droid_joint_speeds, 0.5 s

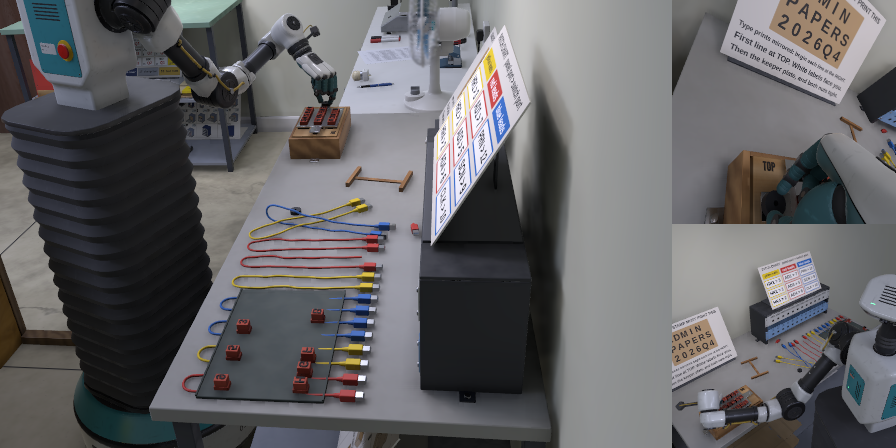R joints 35 -3 70 -42 -106 87, 523 -311 931, 0 -1 -100, -10 -99 1, 7, tips 14 31 124, 15 63 125, 6 44 69, -10 41 61, -22 40 55. Torso joints 403. Base. Camera -1095 -1349 1570, 74 47 -48, 51 -86 -7

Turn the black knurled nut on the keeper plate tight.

[-0.09, 0.00, 0.17, 0.00, 0.10, -0.26, 0.81, -0.006, -0.025, 0.002, 0.000, 0.023, 0.002, 0.001, 0.000, 0.004, 0.000, -0.002, 0.005, -0.001, -0.001, 0.004, 0.000, 0.000, 0.000, 0.000]
